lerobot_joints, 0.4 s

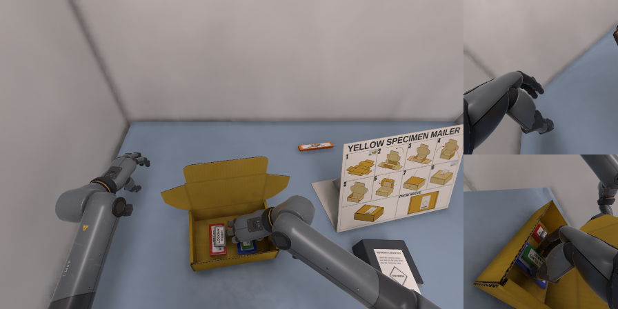R joints 0 38 -46 121 45 -56 -56, 373 -41 817, 27 5 -96, -15 99 1, 32, tips 17 22 124, 26 71 125, 6 71 124, -14 68 120. L joints -17 14 -2 119 22 -40 -8, 527 289 913, 42 -8 -90, -89 15 -43, 60, tips 17 -8 124, 27 -85 125, 6 -85 125, -16 -85 121. Torso joints 743. Base. Head 0 50. Camera 127 0 1493, 64 0 -77, 0 -100 0
{"right_j1.pos": 0.1, "right_j2.pos": 37.7, "right_j3.pos": -45.6, "right_j4.pos": 121.0, "right_j5.pos": 45.3, "right_j6.pos": -56.1, "right_j7.pos": -56.5, "right_grip.pos": 34, "right_thumb_x.pos": 16.8, "right_thumb_y.pos": 22.2, "right_thumb_z.pos": 123.9, "right_index_x.pos": 25.7, "right_index_y.pos": 70.8, "right_index_z.pos": 124.7, "right_middle_x.pos": 5.6, "right_middle_y.pos": 71.3, "right_middle_z.pos": 124.4, "right_ring_x.pos": -14.5, "right_ring_y.pos": 67.9, "right_ring_z.pos": 120.1, "left_j1.pos": -16.6, "left_j2.pos": 14.5, "left_j3.pos": -2.0, "left_j4.pos": 119.3, "left_j5.pos": 22.0, "left_j6.pos": -40.2, "left_j7.pos": -8.2, "left_grip.pos": 63, "left_thumb_x.pos": 16.8, "left_thumb_y.pos": -8.1, "left_thumb_z.pos": 123.5, "left_index_x.pos": 27.0, "left_index_y.pos": -84.7, "left_index_z.pos": 124.6, "left_middle_x.pos": 5.6, "left_middle_y.pos": -85.1, "left_middle_z.pos": 124.6, "left_ring_x.pos": -16.0, "left_ring_y.pos": -85.1, "left_ring_z.pos": 121.2, "t1.pos": 742.8, "forward.pos": 0.0, "left.pos": 0.0, "turn_left.pos": 0.0, "pan.pos": 0.1, "tilt.pos": 50.0}

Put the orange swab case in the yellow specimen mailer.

{"right_j1.pos": 0.7, "right_j2.pos": 42.2, "right_j3.pos": -39.0, "right_j4.pos": 133.3, "right_j5.pos": 49.8, "right_j6.pos": -66.3, "right_j7.pos": -49.3, "right_grip.pos": 54, "right_thumb_x.pos": 16.7, "right_thumb_y.pos": 11.9, "right_thumb_z.pos": 123.9, "right_index_x.pos": 26.7, "right_index_y.pos": 80.3, "right_index_z.pos": 124.8, "right_middle_x.pos": 5.6, "right_middle_y.pos": 81.4, "right_middle_z.pos": 124.4, "right_ring_x.pos": -15.5, "right_ring_y.pos": 80.6, "right_ring_z.pos": 121.1, "left_j1.pos": -16.6, "left_j2.pos": 14.4, "left_j3.pos": -2.0, "left_j4.pos": 119.3, "left_j5.pos": 21.9, "left_j6.pos": -40.3, "left_j7.pos": -8.2, "left_grip.pos": 63, "left_thumb_x.pos": 16.7, "left_thumb_y.pos": -7.9, "left_thumb_z.pos": 123.6, "left_index_x.pos": 27.2, "left_index_y.pos": -84.9, "left_index_z.pos": 124.7, "left_middle_x.pos": 5.6, "left_middle_y.pos": -85.3, "left_middle_z.pos": 124.6, "left_ring_x.pos": -16.0, "left_ring_y.pos": -84.6, "left_ring_z.pos": 121.2, "t1.pos": 742.4, "forward.pos": 0.0, "left.pos": 0.0, "turn_left.pos": 0.0, "pan.pos": 0.0, "tilt.pos": 50.0}
